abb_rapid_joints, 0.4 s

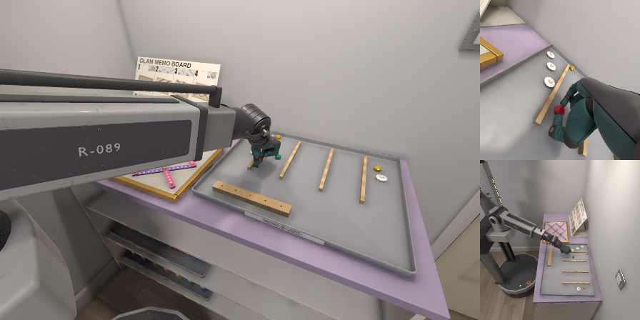R joints 14 74 61 17 -40 -28, 663 -102 23, 0 0 -100, 100 7 0, 2, tips 17 31 104, 18 64 105, 7 33 73, -8 28 67, -17 31 59. Torso joints 674. Base. Camera 124 -349 458, 69 42 -58, 51 -86 -1
MoveAbsJ [14.1,73.9,61.0,17.4,-39.7,-28.3], vmax, fine, tool0;
g_MoveTo 2.4;
Set_thumb [17.5,31.1,104.0];
Set_index [18.3,64.2,104.6];
Set_middle [6.7,32.8,72.8];
Set_ring [-8.0,28.5,66.9];
Set_little [-16.7,31.1,58.8];
Set_torso [673.5];
Set_base [0.0,0.0,0.0];

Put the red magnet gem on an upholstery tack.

MoveAbsJ [8.2,77.2,35.3,4.7,-40.4,-7.4], vmax, fine, tool0;
g_MoveTo 0.0;
Set_thumb [17.7,34.9,102.6];
Set_index [19.0,60.4,102.8];
Set_middle [6.7,33.0,72.8];
Set_ring [-8.2,28.4,65.3];
Set_little [-16.0,31.4,59.7];
Set_base [0.2,0.0,0.0];
